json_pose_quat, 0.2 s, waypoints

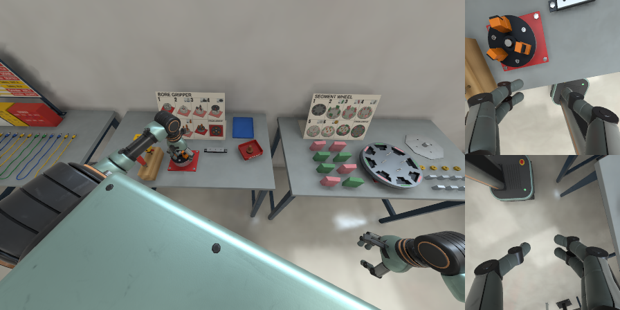R 317 -361 221, 0 1 -100, 100 0 0, 37, tips 0 -28 145, 12 26 147, -12 26 147. L 388 432 184, -2 1 -100, 15 -99 -1, 60, tips 0 39 145, 12 -38 147, -12 -38 147. Base. Camera 116 30 830, 50 24 -83, 43 -90 0
{"right": {"position": [0.317, -0.361, 0.221], "rotation": [0.001, -0.708, -0.706, -0.003], "gripper": 0.037, "thumb": [0.000, -0.028, 0.145], "index": [0.012, 0.026, 0.147], "middle": [-0.012, 0.026, 0.147]}, "left": {"position": [0.388, 0.432, 0.184], "rotation": [0.006, -0.997, -0.073, 0.012], "gripper": 0.060, "thumb": [0.000, 0.039, 0.145], "index": [0.012, -0.038, 0.147], "middle": [-0.012, -0.038, 0.147]}, "base": [0.000, 0.000, 0.000]}

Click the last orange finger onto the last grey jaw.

{"right": {"gripper": 0.036, "thumb": [0.000, -0.027, 0.145], "index": [0.012, 0.025, 0.147]}, "left": {"position": [0.372, 0.416, 0.193], "rotation": [0.000, -0.992, 0.127, 0.008], "middle": [-0.012, -0.039, 0.147]}}
